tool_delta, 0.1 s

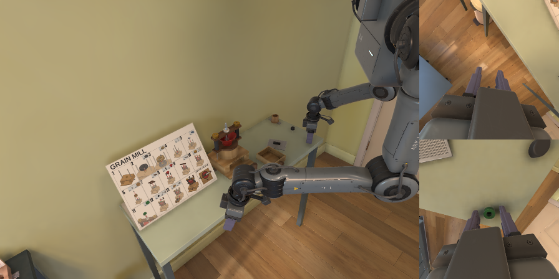R 471 891 1154, 0 100 0, 35 0 94, 46. L -1 741 538, -25 97 5, 19 0 98, 34. Base. Camera 908, -5 59 80, 100 9 0

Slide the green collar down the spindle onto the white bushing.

R500500503 L500500500 B500500500
